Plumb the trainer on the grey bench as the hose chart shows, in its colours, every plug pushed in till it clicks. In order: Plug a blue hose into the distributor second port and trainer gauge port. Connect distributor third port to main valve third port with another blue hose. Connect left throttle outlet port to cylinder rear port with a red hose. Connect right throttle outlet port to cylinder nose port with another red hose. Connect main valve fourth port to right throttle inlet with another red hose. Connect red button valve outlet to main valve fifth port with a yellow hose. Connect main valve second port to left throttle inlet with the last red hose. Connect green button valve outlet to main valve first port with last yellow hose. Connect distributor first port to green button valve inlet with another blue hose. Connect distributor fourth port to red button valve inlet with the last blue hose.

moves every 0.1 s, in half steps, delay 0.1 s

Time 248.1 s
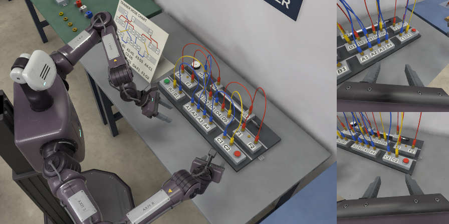C554 R528799405532565569591499458060e441749315 L486799461575566495494499400060e415739535

hold
hold
hold
hold
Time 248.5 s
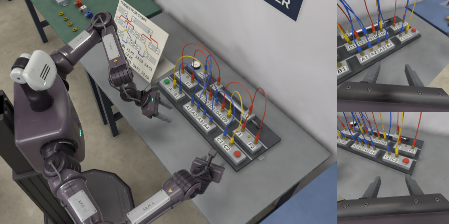C554 R528799405532565569591499458060e441749315 L486799461575566495494499400060e415739535

hold
hold
hold
hold
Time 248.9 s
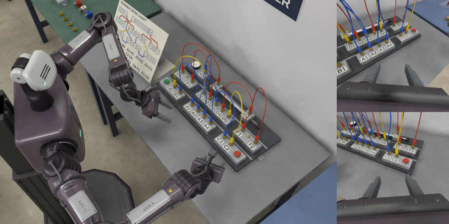C554 R528799405532565569591499458060e441749315 L486799461575566495494499400060e415739535

done
